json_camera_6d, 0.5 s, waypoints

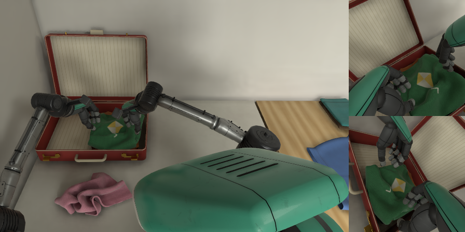R -143 39 936, -1 75 67, -61 -53 58, 33, tips 15 23 125, 21 71 126, 4 71 125, -13 71 121, -28 73 109. L -281 29 944, 24 72 65, -10 68 -72, 23, tips 15 -31 124, 21 -70 125, 4 -68 125, -12 -64 122, -28 -66 109. Base. Camera 769, 4 -76 -65
{"right": {"position": [-0.143, 0.039, 0.936], "rotation": [-0.789, 0.402, -0.464, -0.614, -0.531, 0.584], "gripper": 0.033, "thumb": [0.015, 0.023, 0.125], "index": [0.021, 0.071, 0.126], "middle": [0.004, 0.071, 0.125], "ring": [-0.013, 0.071, 0.121], "little": [-0.028, 0.073, 0.109]}, "left": {"position": [-0.281, 0.029, 0.944], "rotation": [0.965, -0.114, -0.236, -0.097, 0.683, -0.724], "gripper": 0.023, "thumb": [0.015, -0.031, 0.124], "index": [0.021, -0.070, 0.125], "middle": [0.004, -0.068, 0.125], "ring": [-0.012, -0.064, 0.122], "little": [-0.028, -0.066, 0.109]}, "base": [0.000, 0.000, 0.000]}

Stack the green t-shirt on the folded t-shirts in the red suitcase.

{"right": {"position": [-0.074, 0.028, 0.908], "rotation": [-0.739, 0.460, -0.493, -0.673, -0.549, 0.497], "gripper": 0.033, "thumb": [0.015, 0.023, 0.125], "index": [0.021, 0.071, 0.126], "middle": [0.004, 0.071, 0.125], "ring": [-0.013, 0.070, 0.121], "little": [-0.028, 0.073, 0.109]}, "left": {"position": [-0.281, -0.001, 0.936], "rotation": [0.965, -0.127, -0.230, -0.095, 0.649, -0.755], "gripper": 0.032, "thumb": [0.015, -0.023, 0.124], "index": [0.021, -0.070, 0.125], "middle": [0.004, -0.070, 0.125], "ring": [-0.012, -0.070, 0.122], "little": [-0.028, -0.073, 0.109]}, "base": [0.000, 0.000, 0.000]}
